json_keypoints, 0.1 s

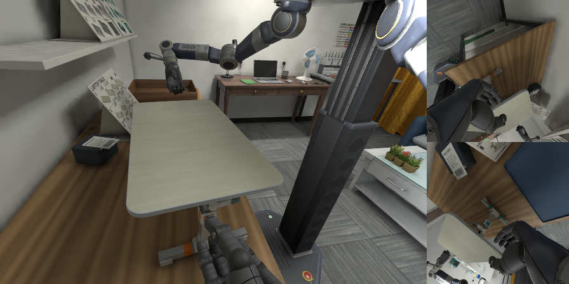R 490 -324 1086, -14 99 3, 5 4 -100, 30, tips 15 24 124, 21 69 125, 4 70 125, -12 70 121, -28 71 109. L 521 390 1085, 23 -97 5, -5 4 100, 30, tips 14 -25 124, 21 -69 125, 4 -70 125, -13 -69 121, -28 -72 109. Base. Camera 566 520 1298, -26 -82 -51, -96 27 5
{"right": {"points": [506.9, -442.7, 1082.4, 488.7, -324.9, 1110.9, 491.3, -323.1, 1060.5], "thumb": [14.9, 24.1, 124.2], "index": [21.1, 69.5, 125.3], "middle": [4.1, 69.5, 125.2], "ring": [-12.4, 70.0, 121.5], "little": [-27.8, 71.4, 109.2]}, "left": {"points": [493.1, 506.2, 1079.0, 519.8, 390.6, 1109.8, 522.5, 388.7, 1060.1], "thumb": [14.4, -24.9, 123.8], "index": [20.8, -69.5, 125.3], "middle": [4.3, -69.7, 125.3], "ring": [-12.9, -69.2, 121.2], "little": [-27.6, -71.5, 109.0]}, "base": [0.0, 0.0, 0.000]}

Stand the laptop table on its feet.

{"done": true}
